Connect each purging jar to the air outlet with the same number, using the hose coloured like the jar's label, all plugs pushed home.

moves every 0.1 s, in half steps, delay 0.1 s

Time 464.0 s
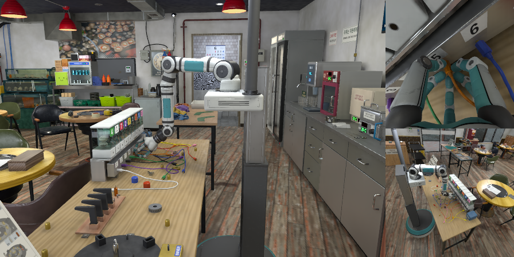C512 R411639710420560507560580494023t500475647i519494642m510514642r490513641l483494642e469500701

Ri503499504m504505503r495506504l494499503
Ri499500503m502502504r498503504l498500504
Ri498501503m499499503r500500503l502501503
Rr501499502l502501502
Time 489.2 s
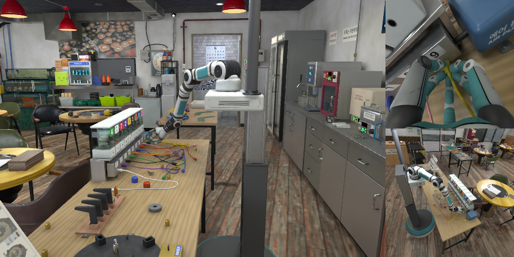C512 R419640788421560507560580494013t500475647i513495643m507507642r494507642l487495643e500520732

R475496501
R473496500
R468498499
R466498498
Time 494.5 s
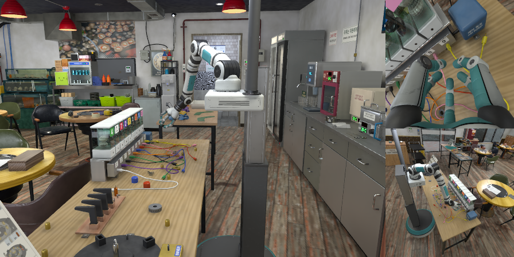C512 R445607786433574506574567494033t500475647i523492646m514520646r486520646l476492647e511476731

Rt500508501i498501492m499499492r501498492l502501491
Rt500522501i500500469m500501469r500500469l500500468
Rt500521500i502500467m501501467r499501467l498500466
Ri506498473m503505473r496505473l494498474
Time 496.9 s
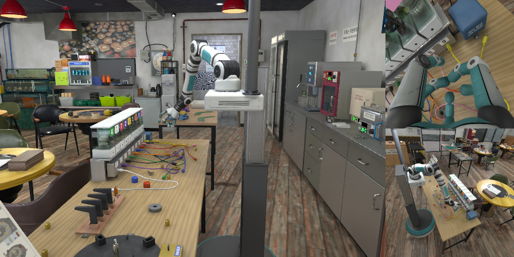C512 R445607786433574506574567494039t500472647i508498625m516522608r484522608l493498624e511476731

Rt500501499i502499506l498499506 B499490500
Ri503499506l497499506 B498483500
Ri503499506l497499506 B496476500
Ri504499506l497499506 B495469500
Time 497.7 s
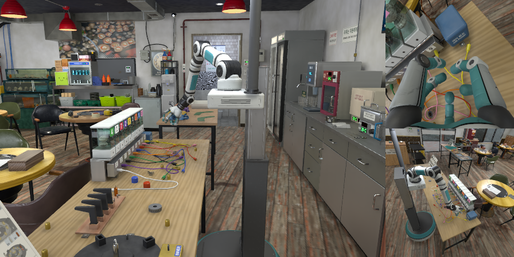C512 R451607807433574506574567494038t500473645i516495640m516522608r484522608l485495639e518476755

Ri505498505l495498505 B492447500
Ri505498505l495498505 B492445500
Rl496499504 B492443500
Rt500499501 B492442500
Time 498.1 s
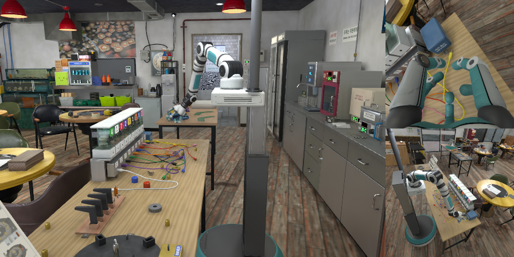C512 R456607828433574506574567494038t500473645i521493645m516522608r484522608l479493644e522476773

Rt500498501 B491443500
B492445499
B492447499
B493450500
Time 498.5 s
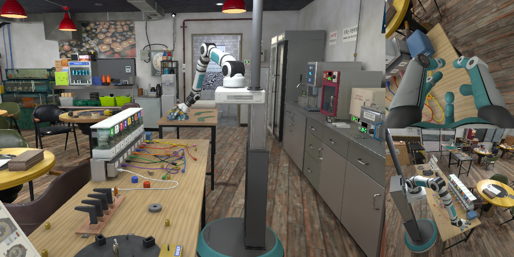C512 R464607855433574506574567494039t500472646i523492647m516522608r484522608l477493647e530476803

B493454500
B494459500
B495464500
B496470500
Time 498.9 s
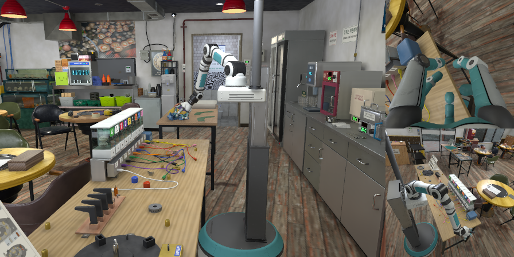C512 R468607873433574506574567494039t500471646i523492647m516522608r484522608l477493647e534475818

B496477500
B497483500
B499490500
hold
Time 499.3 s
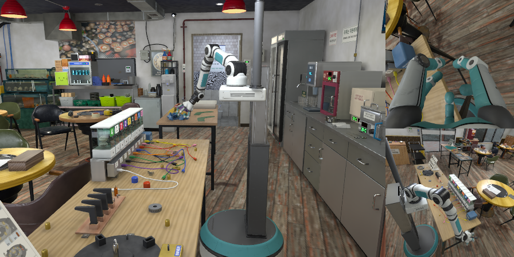C512 R471607883433574506574567494039t500471646i523492647m516522608r484522608l477493647e537475828

hold
hold
hold
hold
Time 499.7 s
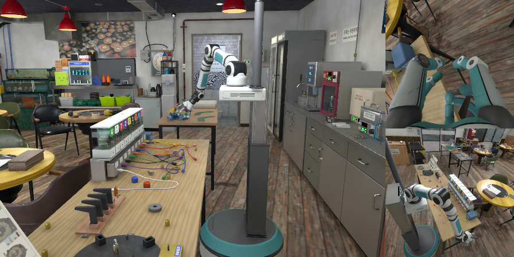C512 R471607883433574506574567494039t500471646i523492647m516522608r484522608l477493647e537475829

R503496470500494500500
R503494441500486500500
R502494437500476500500
R504496444499468498500
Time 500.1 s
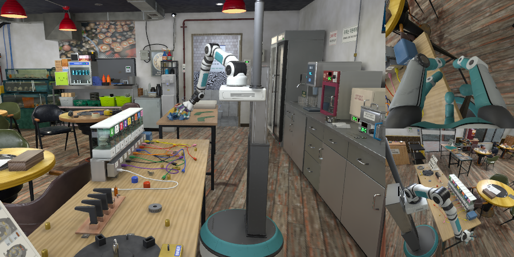C512 R471607876433574501574567499039t500471646i523492647m516522608r484522608l477493647e537473827

R503498449499464498500
R503498449499462498500
R503498449499462498500
R503496449501462498500
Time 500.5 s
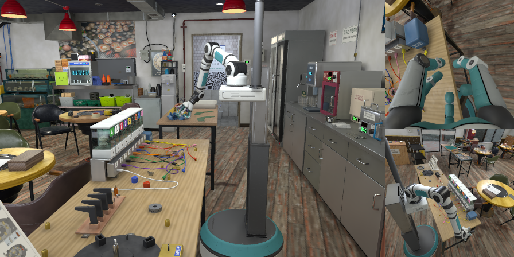C512 R472607864436575483572566520039t500471646i523492647m516522608r484522608l477493647e536473827

R503496447502462499500
R500496446500462500500
R501498448499464498500
R501498449499464498500
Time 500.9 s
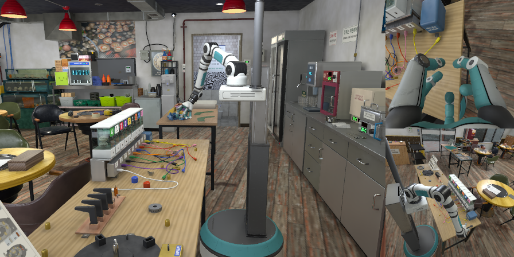C512 R472606854443576468566565538039t500471646i523492647m516522608r484522608l477493647e534473826

R503498447499462498500
R503498447502462499500
R501496448502462499500
R501496448502462499500
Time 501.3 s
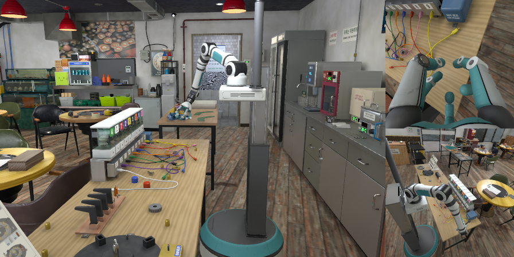C512 R472606843455577454553564555039t500471646i523492647m516522608r484522608l477493647e530473824

R501498448502462499500
R501498448499464498500
R500496446499464498500
R501498448502462499500
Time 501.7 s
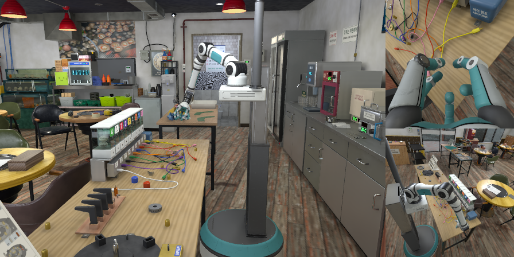C512 R473606831470577444536563569039t500471646i523492647m516522608r484522608l477493647e525473820

R503498447502462499500
R500498446502464499500
R500496446502464499500
R500496446500462500500
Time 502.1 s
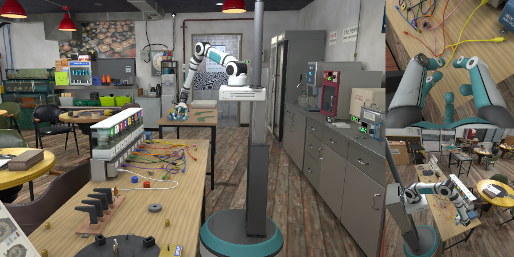C512 R473606818490579439513562578039t500471646i523492647m516522608r484522608l477493647e517472813

R502498445500462500500
R501500448502464499500
R501498448502464499500
R502498445502462501500
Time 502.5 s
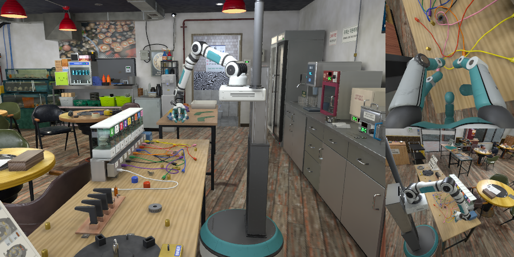C512 R473606806507579439490561579039t500471646i523492647m516522608r484522608l477493647e511471806

R502498445501462502500
R501498448500464500500
R501498448502464499500
R500498446502462501500
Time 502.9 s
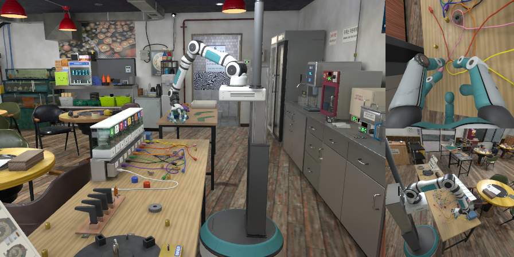C512 R474606795524580445468560573039t500471646i523492647m516522608r484522608l477493647e505470798

R502498445501462502500
R502498445501464502500
R503498447502464501500
R503498447502462499500
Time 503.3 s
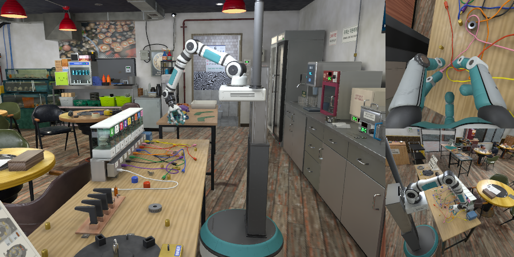C512 R474606783537581455448559562039t500471646i523492647m516522608r484522608l477493647e500469787

R502500445500462500500
R500500446501464502500
R503500447501464502500
R503500447501464502500
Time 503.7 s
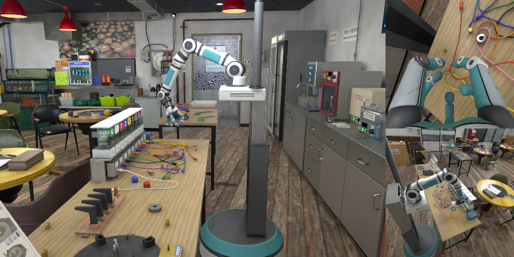C512 R474606773547582466434558547039t500471646i523492647m516522608r484522608l477493647e497469778

R503500447501464502500
R503500447501462502500
R503500447501462502500
R503500447501464502500
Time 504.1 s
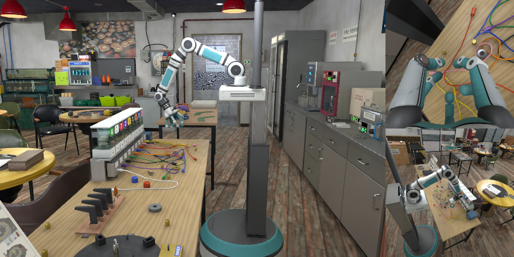C512 R475607760554582484421557524039t500471646i523492647m516522608r484522608l477493647e494468762

R503502449499464502500
R503502449499464502500
R505502446501464502500
R505502446501462502500
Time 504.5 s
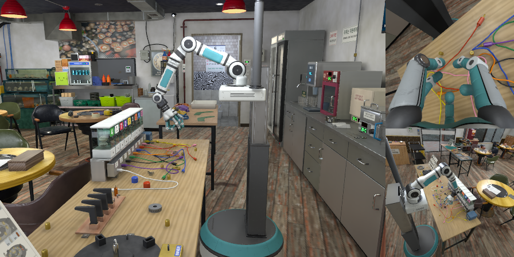C512 R475608748556583499417556501039t500471646i523492647m516522608r484522608l477493647e494468750

R503504449499462502500
R503504449499464502500
R505504448499464502500
R505506448498464501500
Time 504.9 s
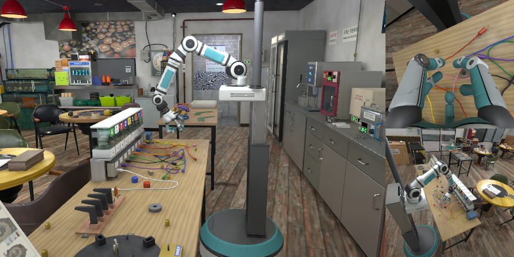C512 R475609737552584515419554477039t500471646i523492647m516522608r484522608l477493647e495469737

R503508449500464500500
R506510450499464502500
R506514452499462502500
R504518453499462502500
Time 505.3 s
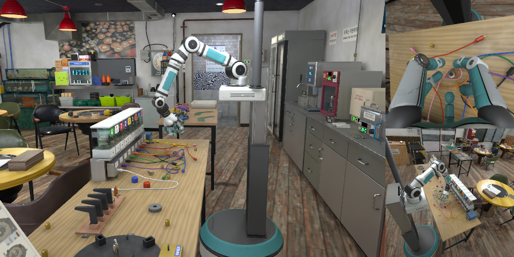C512 R476611727547584527427554458039t500471646i523492647m516522608r484522608l477493647e497471728

R503524455499464502500
R505528461498464501500
R504534465498462501500
R505542469499464502500
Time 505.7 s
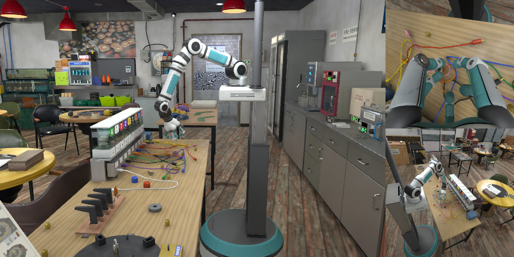C512 R476617716535585539444553436039t500471646i523492647m516522608r484522608l477493647e500477715

R506560471499476502500
R503574474498488501500
R502576485498494501500
R502566493
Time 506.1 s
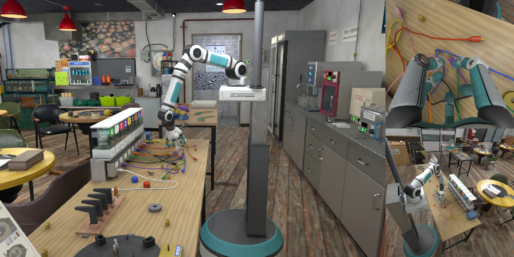C512 R476629710528585544454552428039t500471646i523492647m516522608r484522608l477493647e500486709

R504538499
hold
R502498501
hold
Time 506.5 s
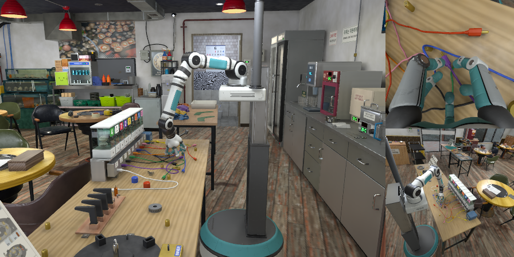C512 R476639709527586544455552427039t500471646i523492647m516522608r484522608l477493647e499494708

hold
hold
R501498504
hold
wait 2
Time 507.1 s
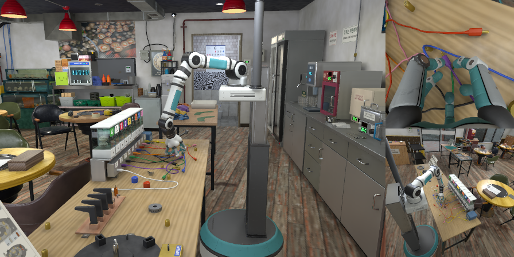C512 R476639710527586543455551427039t500471646i523492647m516522608r484522608l477493647e498494708

Rt500513502
Rt500522494
Rt500530484
Rt500533474
Rt500527475
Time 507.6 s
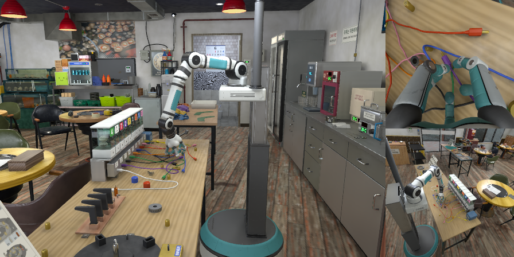C512 R476639710527586543455551427022t500498637i523492647m516522608r484522608l477493647e498494708

Rt500521478
Rt500515478
Rt500509483
hold
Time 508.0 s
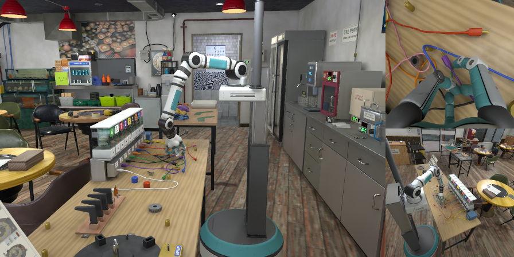C512 R476639710527586543455551427035t500523612i523492647m516522608r484522608l477493647e498494708

hold
Ri492503500l508502500
hold
hold
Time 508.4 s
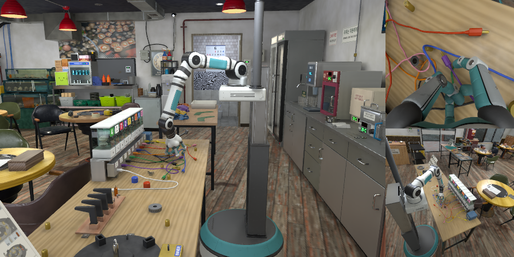C512 R476639710527586543455551427039t500528601i520493647m516522608r484522608l480493647e498494708

hold
hold
hold
hold
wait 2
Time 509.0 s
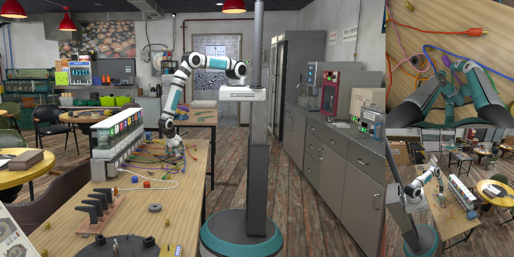C512 R476639710527586543455551427039t500528600i515495647m516522608r484522608l485495647e498494708

R509516524
R515532543500498500500t500500498
R512534534t500500499
R503528511t500500499
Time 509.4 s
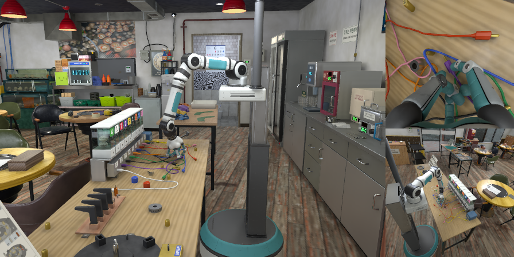C512 R478644715527586544455552427039t500528599i515495647m516522608r484522608l485495647e497497710

R502520501t500500499
R502512501
Rt500499500
R501500502t500500501
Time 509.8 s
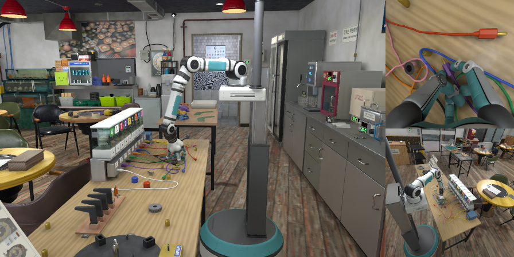C512 R478648715527586544455552427039t500528598i515495647m516522608r484522608l485494647e496500709

Rt500500502i500500499l499501500
hold
hold
Rt500500498
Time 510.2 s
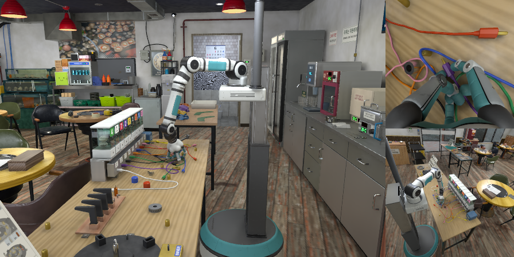C512 R478648715527586544455552427038t500528600i516495646m516522608r484522608l485495646e496501710

Rt500500499
Rt500500499
Rt500500499i497501500l503501500
Ri494502497l506502497
Rt500500501
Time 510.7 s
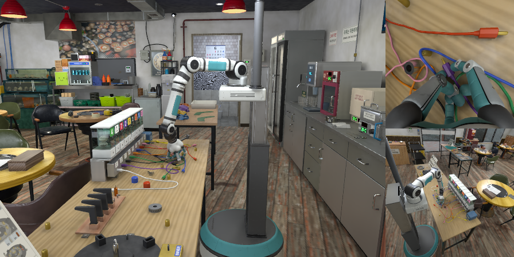C512 R478648715527586544455552427039t500528598i515495646m516522608r484522608l486495647e496501710

Ri494502497l506502497
Rt500500502
Ri495500498
hold
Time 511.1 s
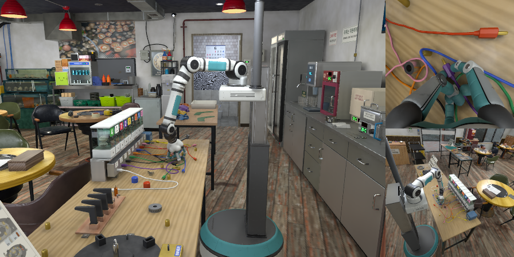C512 R478648715527586544455552427039t500528600i515496646m516522608r484522608l486496646e496501710

Rt500500498
Rt500500499
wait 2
R502504501t500500501
R502510501
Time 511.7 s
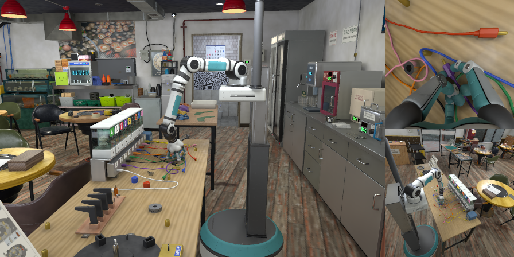C512 R478648715527586544455552427039t500528599i515496646m516522608r484522608l486496646e496501710

hold
Rl505503498
Ri495503497
Rl504504498
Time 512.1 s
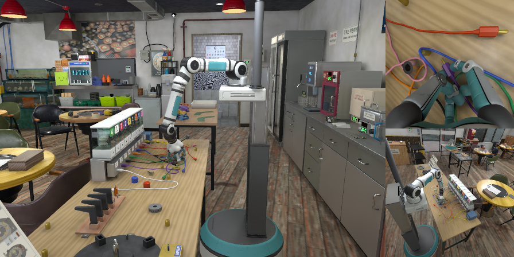C512 R478648715527586544455552427039t500528600i515494646m516522608r484522608l487495646e496501709

Ri491504499l511505497
Ri484506491l517507488
hold
Ri484506489l517506487
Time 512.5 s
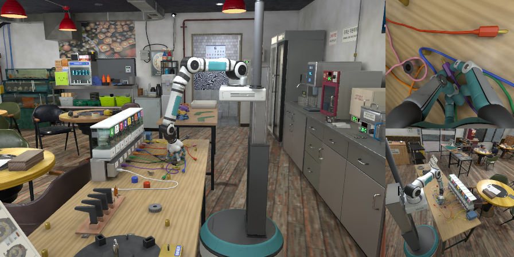C512 R478648715527586544455552427039t500528600i514495647m516522608r484522608l488496646e496501709

Rl517505489
R503506503l517504490
hold
hold
hold
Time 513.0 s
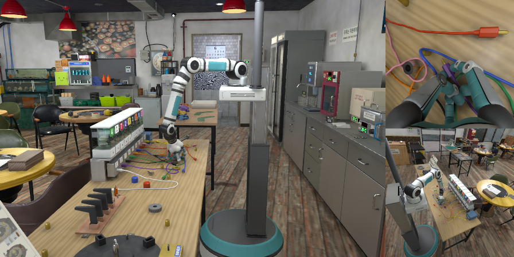C512 R478648715527586544455552427039t500528600i514496646m516522608r484522608l488496645e496502709

hold
R503494503
R503482503
R503484503
R502492501
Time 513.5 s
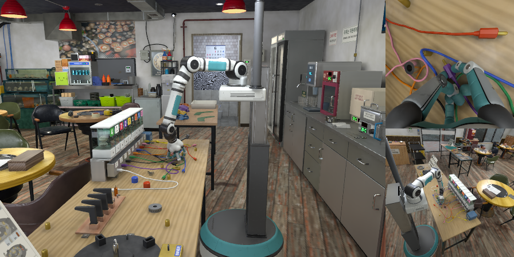C512 R478646715527586544455551427039t500528600i515499646m516522608r484522608l488499645e496499710

hold
hold
hold
R499462496
